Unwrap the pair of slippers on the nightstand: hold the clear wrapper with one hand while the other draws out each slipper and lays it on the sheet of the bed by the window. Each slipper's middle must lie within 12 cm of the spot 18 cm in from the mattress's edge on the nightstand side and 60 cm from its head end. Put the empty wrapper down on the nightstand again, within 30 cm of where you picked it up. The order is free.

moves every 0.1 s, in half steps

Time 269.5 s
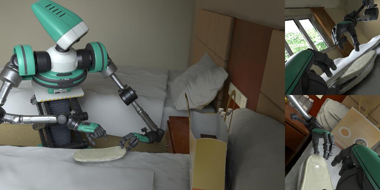C519 R455677584544590500590456500035t514513625i515581626m506544574r490541566l479539560e328642574 L486689589433557453547582533027t515468624i524422625m506430626r490460566l479461559e486646674

R512498498e517498493 Lt500503500i500505500
Re502502500 Lt500503500i500505500
Lt500503500i500504500
Li500504500
Lt500502500i500504500
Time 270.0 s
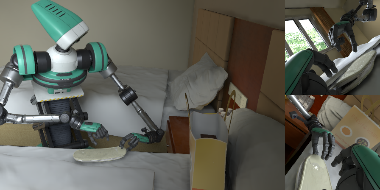C519 R456677583542591500591458500034t514513625i515580625m506544574r490541566l479539560e330642573 L486689588433557453547582533027t515472624i524430625m506430626r490460566l479461559e486646674

Lt500502500i500504500
Li500504500
Li500504500
Lt500502501i500504500
Li500505500
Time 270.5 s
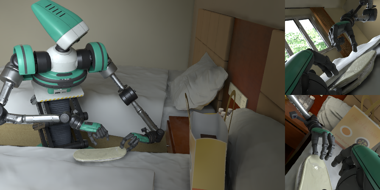C519 R456677583542591500591458500034t514513625i515580625m506544574r490541566l479539560e330642573 L486689589433557453547582533026t515473624i524435625m506430626r490460566l479461559e486646674

L500498502i500505500
Li500505500
Li500505500
Li500505500
Li500505500
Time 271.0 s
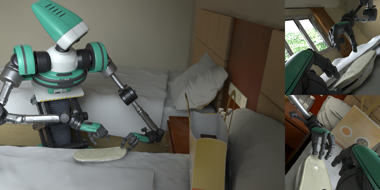C519 R456677583542591500591458500034t514513625i515580625m506544574r490541566l479539560e330642573 L486689589433557453547582533023t515475625i524444625m506430626r490460566l479461559e486646674

Li500505500
Li500505500
Li500506500
Lt501495499m500502499
Lt501484496i498506497m500507498r500500499l500499499
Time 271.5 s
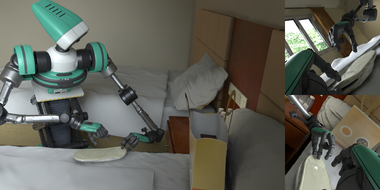C519 R456677583542591500591458500034t514513625i515580625m506544574r490541566l479539560e330642573 L486689589433557453547582533018t515474625i524452625m506431625r490460566l479461559e486646674

Lt502474492i497509496m499512496r500500497l500500497
Lt500496501i500501500m500503501r500500501l500500501
Lt500505501m500501502
Lm501501502r500500502l500500502
Lm500504501
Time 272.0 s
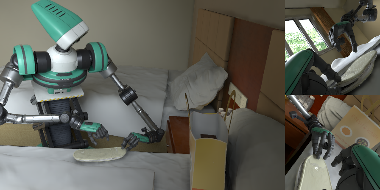C519 R456677583542591500591458500034t514513625i515580625m506544574r490541566l479539560e330642573 L486689589433557453547582533011t514472625i524453625m506438625r490460566l479461560e486646674

Lm500505500
Lm500505500
Rt501499500i501503501m500499503 Lm500506500
Rt501492501i503511501m499502518 Lm500505500
Rt500483501i505516501m498520540 Lm500506500
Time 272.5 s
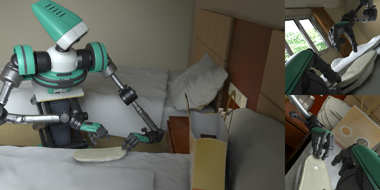C519 R456677583542591500591458500038t515511625i516584626m506543580r490541566l479539560e330642573 L486689589433557453547582533008t515473624i524454624m506446626r490460566l478461560e486646674

Rt500479498i506521498m499544545 Lm500506499
Rt500484497i506515498m501554531 Lt501497500
Rm502540511 Lt501485497i498505498m499505497r500500498l501500498
Rm501523500 Lt503475493i496510496m499508495r500500497l501500497
Lt503470489i495513494m499511493r500500497
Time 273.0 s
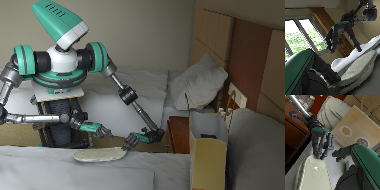C519 R456677583542591500591458500096t515489623i523604625m506602626r490541566l479539560e330642573 L486689589433557453547582533000t514468624i523454624m506452624r490460565l479461558e486646674

Lr500500497l501500497
Lt504473489r500500497
Lm500512493r500500497l501500498
Lr500500497l500500498
Lt503473489l500500498
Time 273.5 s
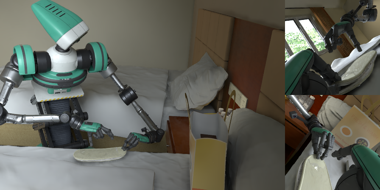C519 R456677583542591500591458500096t515488623i524604625m506606625r490541566l479539560e330642573 L486689589433557453546582533000t515466624i524454624m505453624r490460560l479461554e486646674

Lm499512493r500499497l500499498
hold
Lt503472489l500499499
Lr499499499l500499499
hold
Lt503472488r500499499l500499499
Lm498513493r500499499
Ll500499499
Lr500499499
Lr500499499
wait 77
R508502499499496508500t500510501i500495500m500494500e519484479
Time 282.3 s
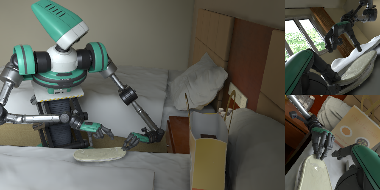C519 R456677583542591500591458500096t515488623i524604625m506606625r490541566l479539560e330642573 L486689589433557453547582533000t515466624i524454624m506454625r490457556l478458551e486646674

R520506499499492516500t500515501i500490500m500489500e542466459 L500502500
R530510497499490522500t500508501i500490500m500487500e563452450
R532512499498488529500t500506500m500494500e575444450 L500502500
R534512499497486531500m500495500e584438456 L498502500
R534514499497486531500t500504500m500498500e588436466
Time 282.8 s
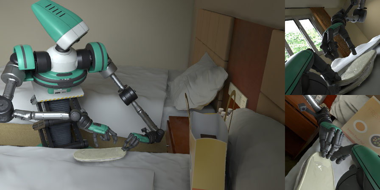C519 R463680583522597501597478510076t515502624i523592626m506593625r490541566l479539560e347630562 L486690589433557453546582533000t515466624i524454624m506454625r490457556l478458551e486646674

R530514497498488527500t500512500i500495500m500493500r500500498l500500498e579442477 L500502500
R524516498499490522500t500503500i500499500m500499500r500499500l501500500e565454486
R516518500498494514500t500498500l500500501e546470495
R510518500t500494500i500501500r500500501l500500501e528484500
R506518501e516490501
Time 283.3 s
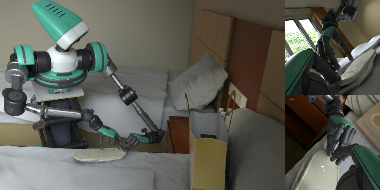C519 R468685583506600501598494517071t515505624i523590626m506591625r490540566l479539560e362619559 L486690589433557453546582533000t515466624i524454624m506454625r490457556l478458551e486646673

R504520501500500500500e512494500 L498500500
R504516499e512494500
R504512499e510494500
R502506500
hold
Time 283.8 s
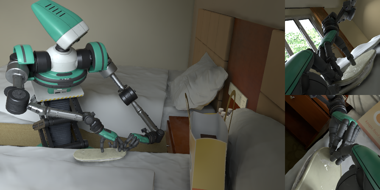C519 R469689582505600501598494517072t515504624i523590626m506591625r490540566l478539560e364618559 L486690589433557453547582533000t515466624i524454624m506454625r490457556l478458551e486646673

hold
hold
hold
R498498500
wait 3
R499502504499500506500
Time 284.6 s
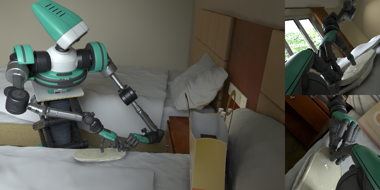C519 R469689583506600501598494517072t515504624i523590626m506591625r490540566l478539560e364618559 L486690589433557453547582533000t515466624i524454624m506454625r490457556l478458551e486646673

R497506507500500510500
R499510506
R500512502e510492498
R500510500e510488496
R500508500e508488497
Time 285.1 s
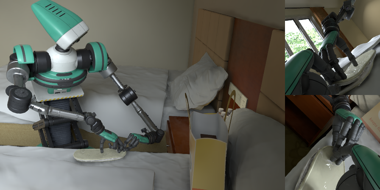C519 R468691583501600501598499517072t515503624i523590626m506591625r490540566l478539560e367616559 L486690589433557453547582533000t515466624i524454624m506454625r490457556l478458551e486646673

Rm501500501
R498506500
hold
Ri501501500
Rt501503500i501498500m500497500
Rt500509500i500493500m500492500
R496504501t500513500i500489500m500488500
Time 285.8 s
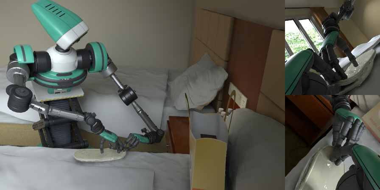C519 R468691583502600501599498517069t515504624i524588626m507588626r490540566l478539560e367615559 L486690589433557453547582533000t515466624i524454624m506454625r490457556l478458551e486646673

Rt500513500i500489500m500488500
Rt501512500i500489500m500487500
Rt501511500i500495500m500494499
Rt500499500i500494500m500494499
Rt500503500
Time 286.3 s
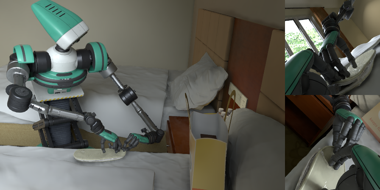C519 R468691584501600501598498517047t515514625i524576626m507576625r490540566l478539560e367615559 L486690589433557453547582533000t515466624i524454624m506454625r490457556l478458551e486646673

Rt501515498i499491498m499491498r500500498l500500498
R498506498t502527495i498486497m499486496r500500497l501500497
Rt502530493i498485497m499485496r500500497
Ri499488498m500487497r500500497l501501497
R498504498t501510497i500493499m500492499r500500497
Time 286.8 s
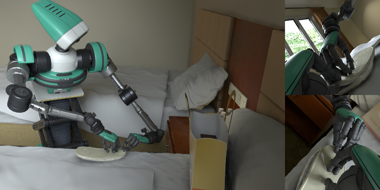C519 R468692583501600501599499517009t516537621i522560623m506561622r490540563l479539556e367615559 L486690589433557453547582533000t515466624i524454624m506454625r490457556l478458551e486646673

Rt500501500i500497500m500496500r500500497l500500498
Rt500497502i500498501m500500502r500500497l500500498
R498502500t499496502m500501502l500500498
R496502499t499497502m500501502r500501498l500501498
R496504499i501498500m500500501
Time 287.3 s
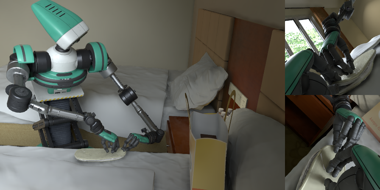C519 R468691583501600501599499517010t516533623i523559625m506557623r491540559l479540553e367615558 L486690589433557453547582533000t515466624i524454624m506454625r490457556l478458551e486646673

Rt499498501i501498500m500500501r499502500l500501501
R496504499r499501502l500500502
Rr500500503l500499503
R496506499t499498501r500499503
R496506501r500499503l501499502
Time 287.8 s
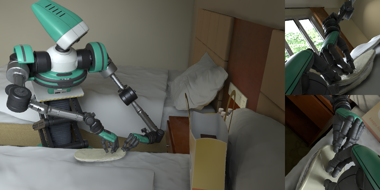C519 R467691583502600501599498517011t516532623i524560625m506557624r490541561l478540555e366615558 L486690589433557453547582533000t515466624i524454624m506454625r490457556l478458551e486646673

Rl501500502
Rm500500501r500500502
R496506499l500500501
hold
Rt499500500i499497500m500499500r500500501l500500501
R494506499t500509497i499492498m500495498r500500499l501500500
R492506499t501518494i498487496m500491496r500500497l500500498
R492506499t502525490i497484494m499488494l501500498
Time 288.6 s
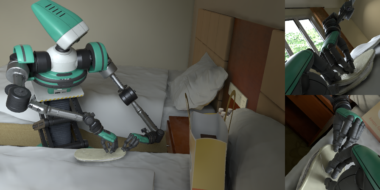C519 R467691583502600501599498517002t516537622i524557625m506552623r490541563l479540557e366615558 L486690589433557453547582533000t515466624i524454624m506454625r490457556l478458551e486646673

R492504499i497486494r500500497l501500498
R494504499i498488495m500494498r500500497l501501498
R494504499m500494498l500500498
Rt501514494i497489496r500501497l500500498
Rt501515493i496488496m499493497l500500498
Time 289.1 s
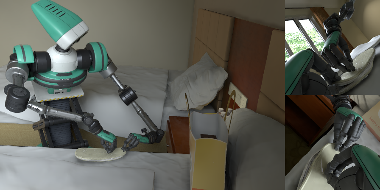C519 R466691583502600501599498517000t517546620i524552624m506547621r490541559l479540554e365615558 L486690589433557453546582533000t515466624i524454624m506454625r490457556l478458551e486646673

Rl500501498
Rt502515493i497487495r499501498
Ri498487494m500493496l500501499
Rt502516492i498486494r500501499l500501499
Rt502517492m500493496r500501499
hold
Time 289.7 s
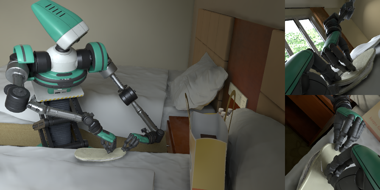C519 R466691583502600501598498517000t516546620i525551625m505545621r490542556l478542551e365615558 L486690589433557453546582533000t515466624i524454624m506454625r490457556l478458551e486646673

hold
Rm501497499 L504500501
L508500501
L510500500
Ri495486494m500496498 L512498502
